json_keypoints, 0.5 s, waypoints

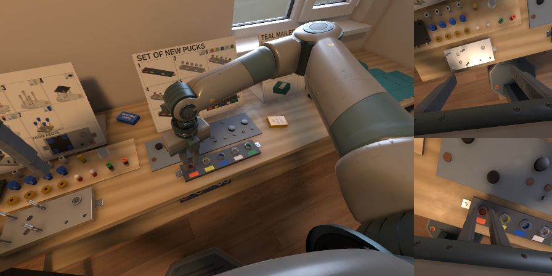R 453 -64 798, 0 0 -100, 29 -96 0, 25. L 388 296 1014, 0 0 -100, 0 -100 0, 128. Camera 129 -22 1309, 62 -19 -76, -29 -96 0
{"right": {"points": [453.6, -64.0, 917.7, 446.5, -42.9, 797.7, 459.6, -85.8, 797.7]}, "left": {"points": [388.5, 296.3, 1134.4, 388.3, 222.2, 1014.4, 388.2, 370.2, 1014.4]}}

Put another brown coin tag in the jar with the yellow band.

{"right": {"points": [481.1, -20.6, 937.4, 473.6, 2.0, 817.4, 487.5, -43.9, 817.4]}, "left": {"points": [388.2, 295.9, 1134.5, 388.1, 222.0, 1014.5, 388.0, 370.0, 1014.6]}}
